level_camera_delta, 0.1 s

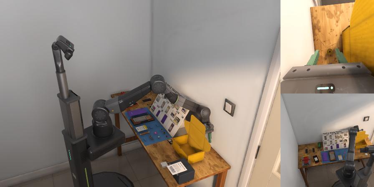R 443 1126 1303, 12 95 -28, -92 0 -39, 56. Base. Camera 1195, -1 49 87, 100 1 0

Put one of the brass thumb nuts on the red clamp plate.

R500506500500500500500
